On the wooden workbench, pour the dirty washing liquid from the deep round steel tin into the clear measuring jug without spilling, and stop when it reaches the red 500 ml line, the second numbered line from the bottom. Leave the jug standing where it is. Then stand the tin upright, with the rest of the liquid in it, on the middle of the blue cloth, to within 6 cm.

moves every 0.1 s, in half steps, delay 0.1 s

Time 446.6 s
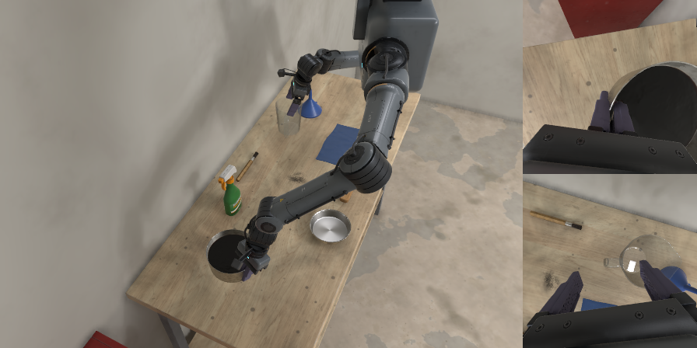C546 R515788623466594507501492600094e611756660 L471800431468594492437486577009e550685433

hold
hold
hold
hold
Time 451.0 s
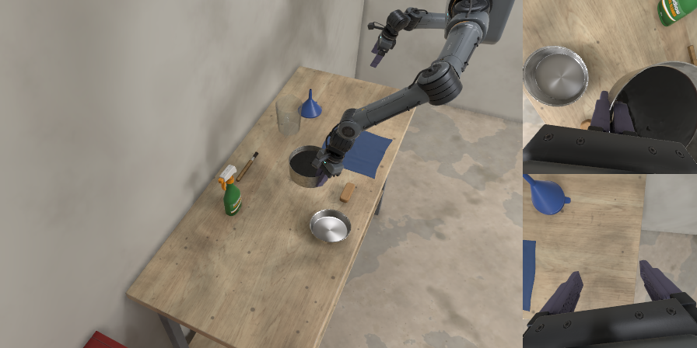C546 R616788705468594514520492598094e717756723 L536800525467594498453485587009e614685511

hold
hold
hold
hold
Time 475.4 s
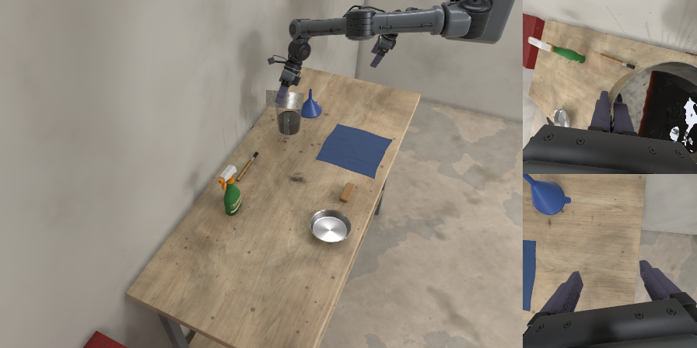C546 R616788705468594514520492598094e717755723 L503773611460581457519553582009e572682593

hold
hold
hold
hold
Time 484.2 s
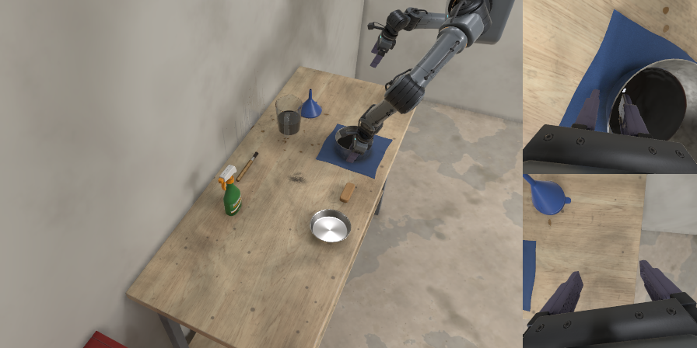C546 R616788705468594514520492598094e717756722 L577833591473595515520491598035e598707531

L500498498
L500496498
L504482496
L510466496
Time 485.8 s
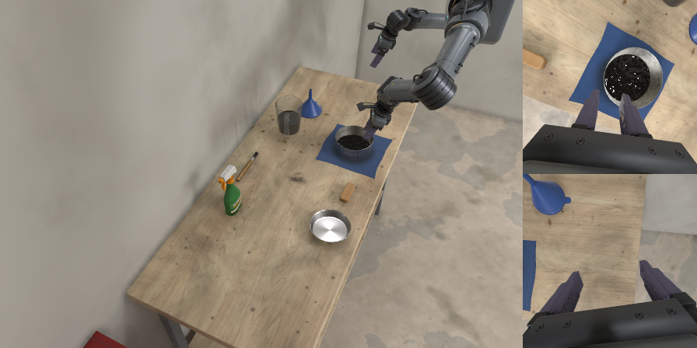C546 R616788705468594514520493598094e717756722 L590799589472595515519491598035e612691513

hold
L500500500
hold
hold
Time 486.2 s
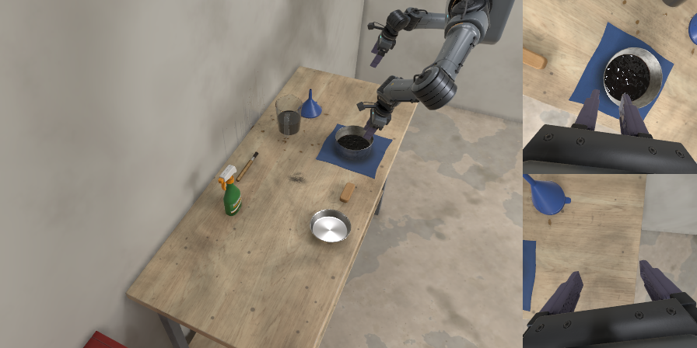C546 R616788705468594514520493598094e717756722 L590799589472595514519491598035e612691513

hold
L502502500
hold
hold
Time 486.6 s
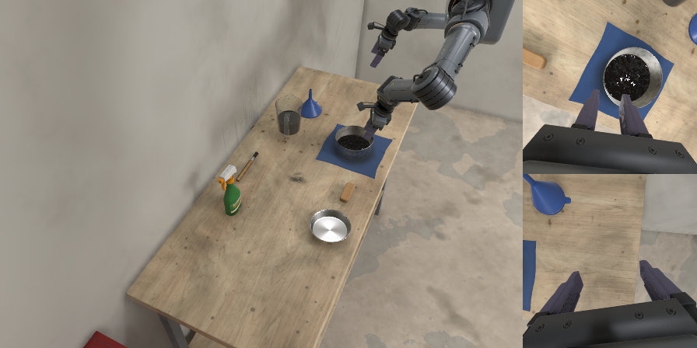C546 R616788705468594514520492598094e717756722 L591800589472595514519491598035e612691513

hold
hold
hold
hold
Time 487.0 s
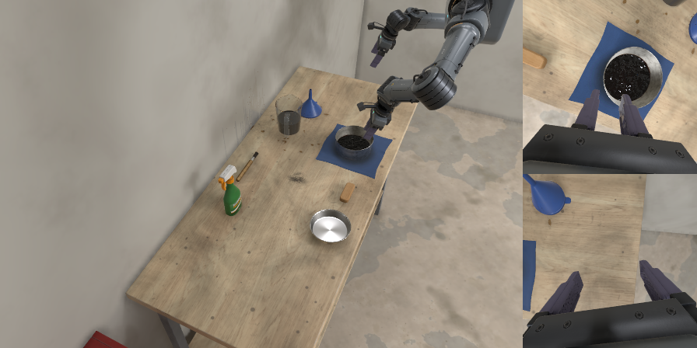C546 R616788705468594514520492598094e717756722 L591800589472595514519491598035e612691513

hold
hold
hold
hold
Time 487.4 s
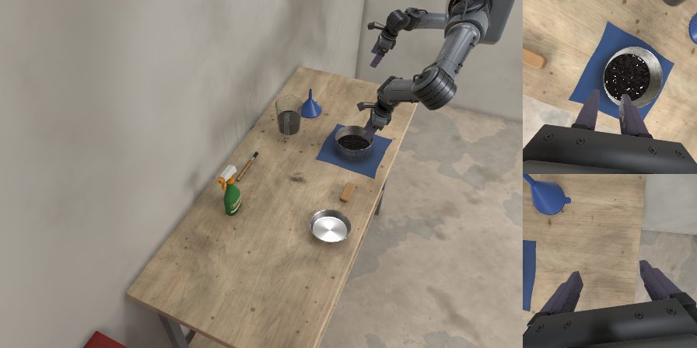C546 R616788705468594514520492598094e717756722 L591800589472595514519491598035e612691513

hold
hold
hold
hold
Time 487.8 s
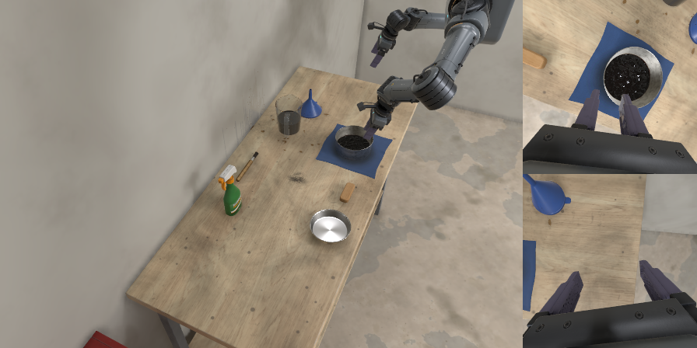C546 R616788705468594514520492598094e717756722 L591800589472595514519491598035e612691513

hold
hold
hold
hold
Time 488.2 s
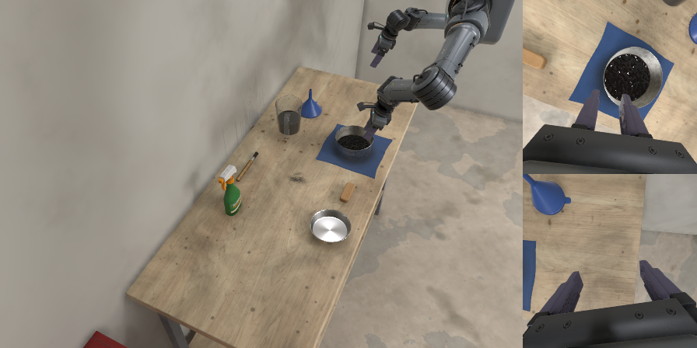C546 R616788705468594514520493598094e717756722 L591800589472595514519491598035e612691513

hold
hold
hold
hold
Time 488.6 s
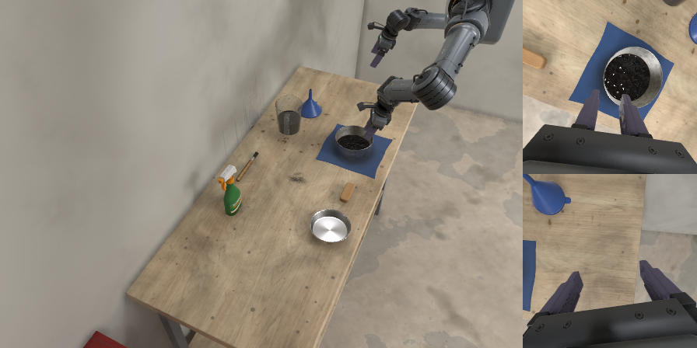C546 R616788705468594514520493598094e717756722 L591800589472595514519491598035e612691513

hold
hold
hold
hold
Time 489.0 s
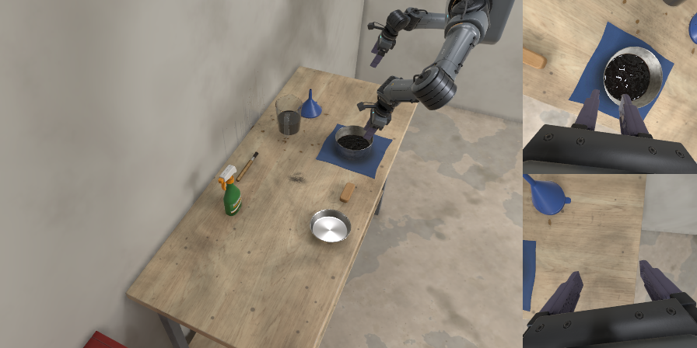C546 R616788705468594514520493598094e717756722 L591800589472595514519491598035e612691513

hold
hold
hold
hold
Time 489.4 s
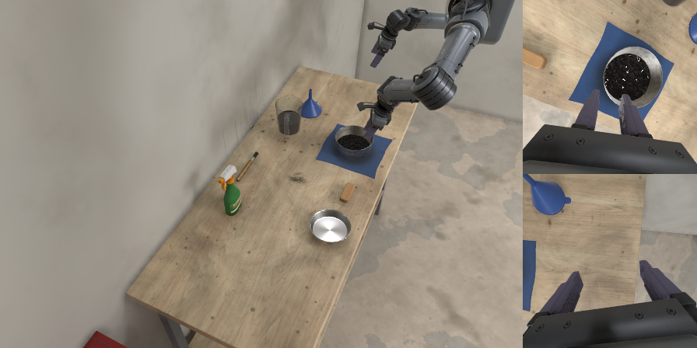C546 R616788705468594514520492598094e717756722 L591800589472595514519491598035e612691513

hold
hold
hold
hold
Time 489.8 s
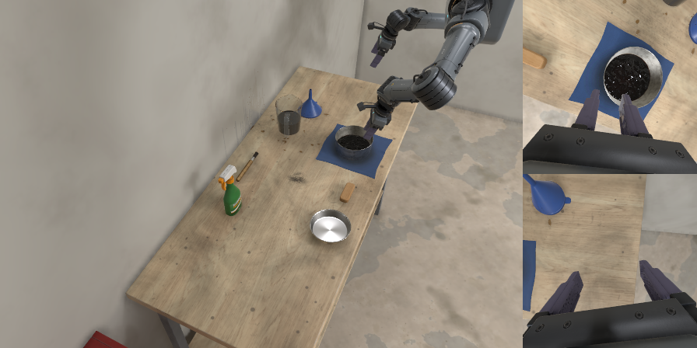C546 R616788705468594514520493598094e717756722 L591800589472595514519491598035e612691513

hold
hold
hold
hold
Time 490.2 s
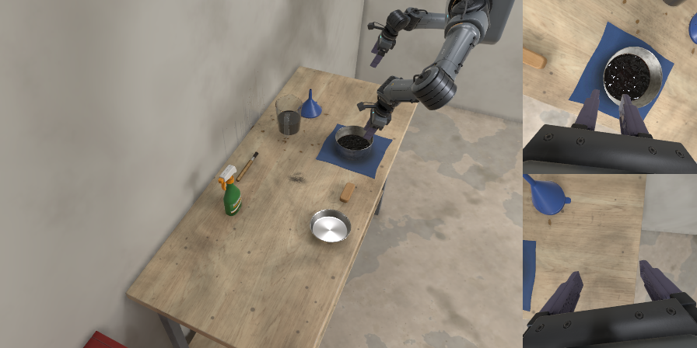C546 R616788705468594514520493598094e717756722 L591800589472595514519491598035e612691513

hold
hold
hold
hold
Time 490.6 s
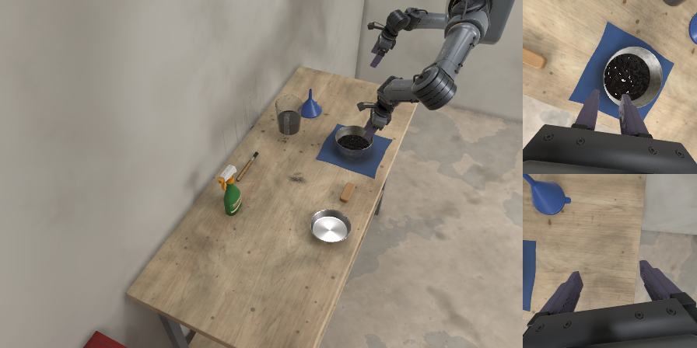C546 R616788705468594514520493598094e717756722 L591800589472595514519491598035e612691513

hold
hold
hold
hold
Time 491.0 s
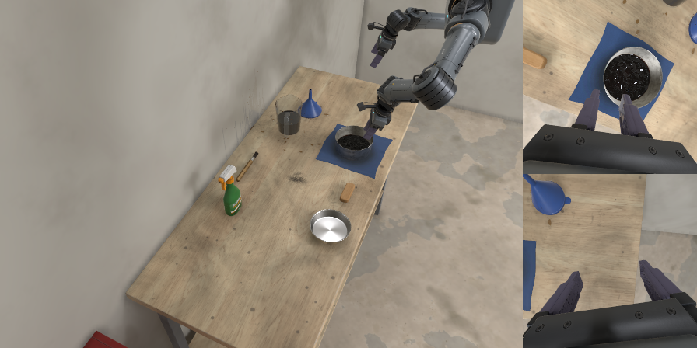C546 R616788705468594514520493598094e717756722 L591800589472595514519491598035e612691513

hold
hold
hold
hold
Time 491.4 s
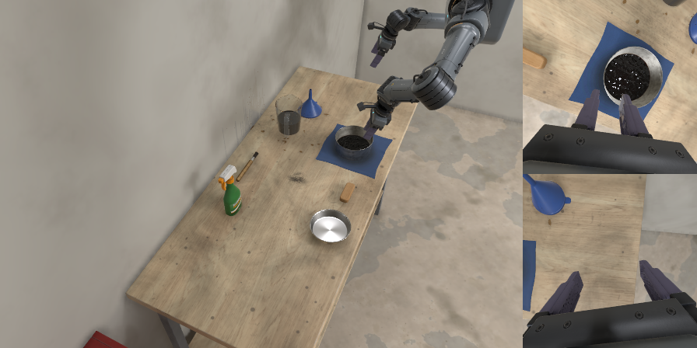C546 R616788705468594514520493598094e717756722 L591800589472595514519491598035e612691513

hold
hold
hold
hold
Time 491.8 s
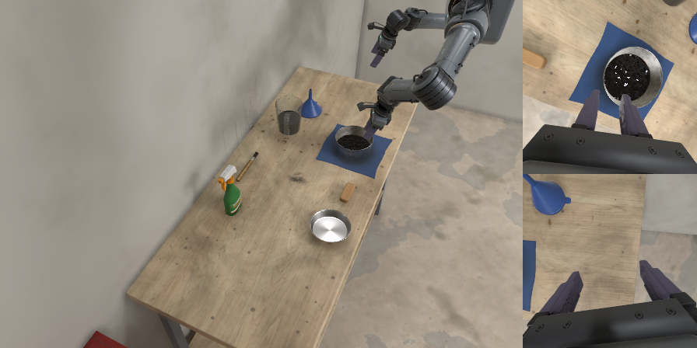C546 R616788705468594514520493598094e717756722 L591800589472595514519491598035e612691513

hold
hold
hold
hold
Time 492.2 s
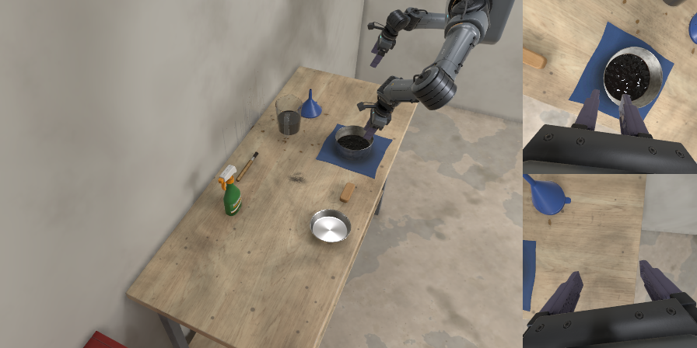C546 R616788705468594514520493598094e717756722 L591800589472595514519491598035e612691513

hold
hold
hold
hold
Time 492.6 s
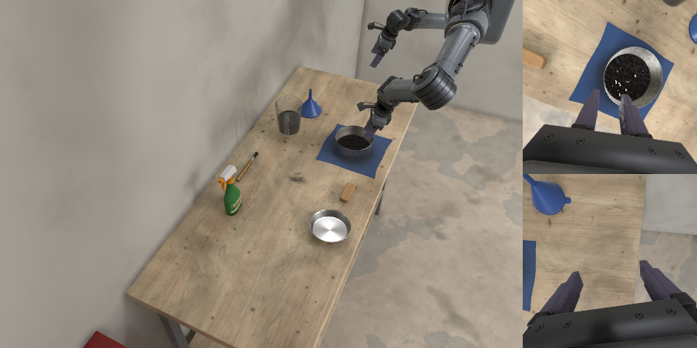C546 R616788705468594514520492598094e717756722 L591800589472595514519491598035e612691513

hold
hold
hold
hold
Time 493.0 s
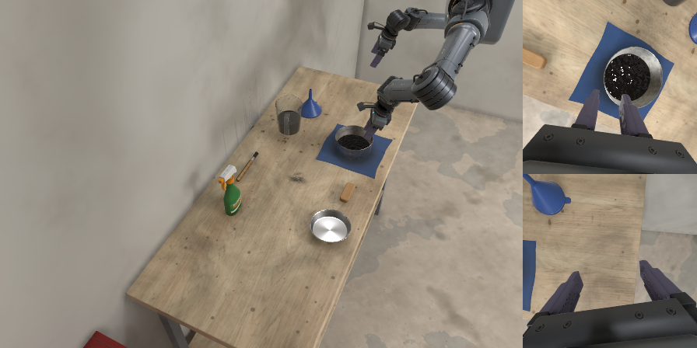C546 R616788705468594514520493598094e717756722 L591800589472595514519491598035e612691513

hold
hold
hold
hold
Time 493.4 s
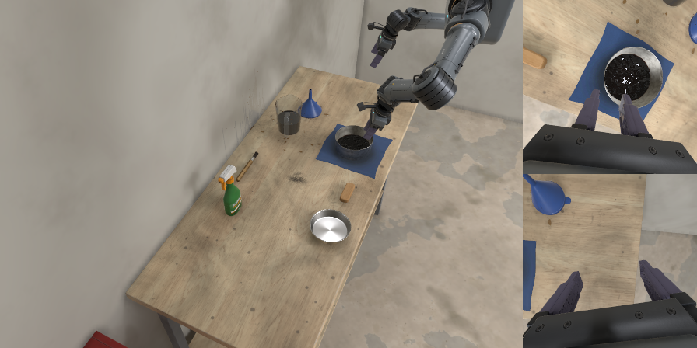C546 R616788705468594514520493598094e717756722 L591800589472595514519491598035e612691513

hold
hold
hold
hold
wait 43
done
